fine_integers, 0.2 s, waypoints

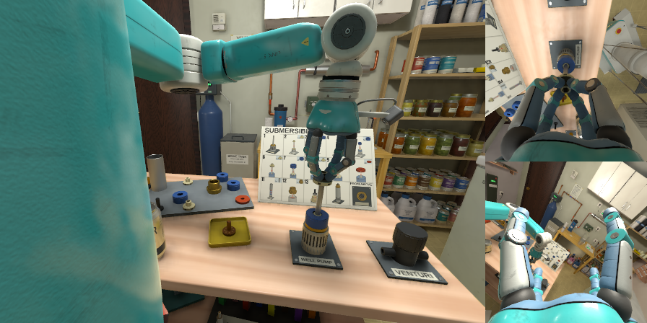R 370 14 599, 31 95 -7, 91 -32 -25, 126, tips 0 -73 123, 72 0 123, 0 72 123, -72 0 123. L 424 301 172, -2 2 -100, 6 -100 -2, 10, tips 0 11 123, 12 0 123, 0 -12 123, -11 0 123. Base. Head 60 19. Camera 124 81 311, 48 82 -33, 86 -51 0
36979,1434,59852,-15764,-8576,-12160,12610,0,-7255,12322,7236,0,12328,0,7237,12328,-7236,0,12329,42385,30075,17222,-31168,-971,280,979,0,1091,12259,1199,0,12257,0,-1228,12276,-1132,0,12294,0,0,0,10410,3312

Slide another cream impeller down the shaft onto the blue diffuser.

36965,1436,59854,-15760,-8581,-12167,12610,0,-7253,12323,7235,0,12329,0,7235,12329,-7235,0,12329,42389,30135,17280,-31172,-968,271,0,0,14,11663,-302,0,11455,0,443,11351,552,0,11307,1,1,0,10406,3311
